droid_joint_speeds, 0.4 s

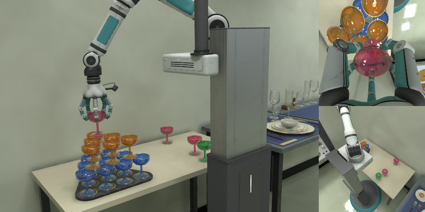R joints -61 49 99 0 33 -58, 325 475 1076, -1 -1 -100, -48 88 -1, 79, tips 0 -47 146, 45 -14 146, 28 39 146, -28 38 146, -44 -15 146. Torso joints 980. Base. Camera -978 1059 1398, 80 -57 -20, -59 -81 -3

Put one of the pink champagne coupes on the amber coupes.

[-0.01, 0.03, -0.03, 0.00, 0.00, 0.01, 0.59, 0.000, 0.000, 0.000, 0.000, 0.000, 0.000, 0.000, 0.000, 0.000, 0.000, 0.000, 0.000, 0.000, 0.000, 0.000, 0.000, 0.000, 0.000, 0.000]
